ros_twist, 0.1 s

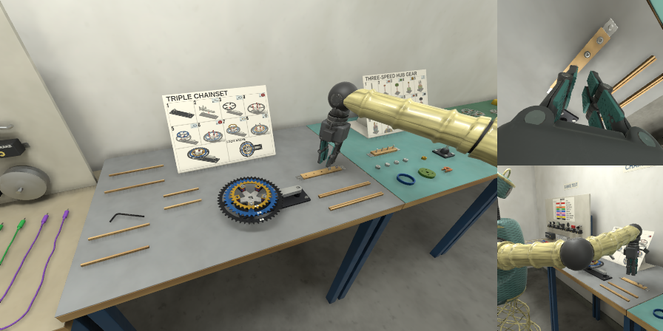R 815 -247 930, 0 0 -100, -67 -75 0, 20. Base. Camera 138 4 1383, 81 5 -59, 6 -100 0

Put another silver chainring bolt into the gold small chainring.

twist: {linear: {x: 0.058, y: -0.065, z: -0.106}, angular: {x: -0.03, y: 0.03, z: 0.13}}
gripper: {position: 0.020}
cmd_vel: {linear: {x: 0.000, y: 0.000}, angular: {z: 0.00}}
